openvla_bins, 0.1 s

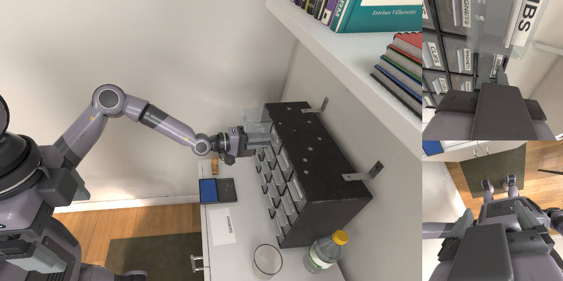R -211 125 317, 0 71 70, 9 70 -71, 94. L 175 -1 703, 100 -6 7, 0 -71 -71, 18. Camera 1559, 0 -71 -70

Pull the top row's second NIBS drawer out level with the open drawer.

128 128 128 128 128 128 255 131 128 128 126 128 128 49
